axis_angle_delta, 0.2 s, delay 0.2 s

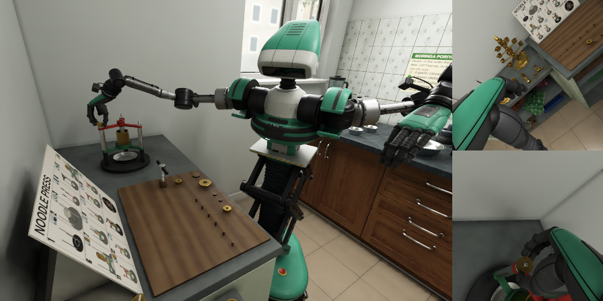R 518 -654 231, -1 0 -100, 37 -93 0, 28, tips 14 26 124, 23 69 125, 6 68 125, -9 40 58, -22 40 52. L 322 411 322, 1 0 -100, -87 50 -1, 96, tips 15 12 123, 21 -106 124, 4 -106 125, -13 -107 122, -28 -104 102. Base. Camera 1003 339 539, -77 -51 -39, -57 82 5

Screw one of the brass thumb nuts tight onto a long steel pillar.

right position: 0.0 0.0 0.1; rotation: 0.01 -0.01 1.00 51.8; gripper: 3.0; thumb: 0.0 -0.1 0.0; index: 0.0 0.0 0.0; middle: 0.0 0.1 0.0; ring: 0.0 0.0 0.5; little: 0.1 -0.1 0.5
left position: 0.0 0.0 0.0
base: 0.0 0.0 0.0
